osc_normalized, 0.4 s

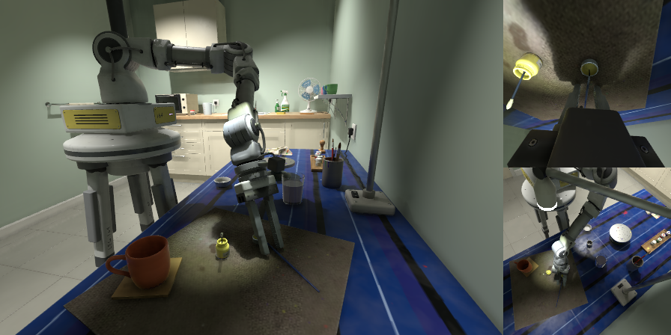R 523 -245 20, 32 -31 -90, 70 72 0, 26. Camera 580 -639 302, -22 93 -28, 97 23 -2

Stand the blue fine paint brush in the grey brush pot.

[0.000, 0.000, 0.000, 0.000, 0.000, 0.000, 1.00]
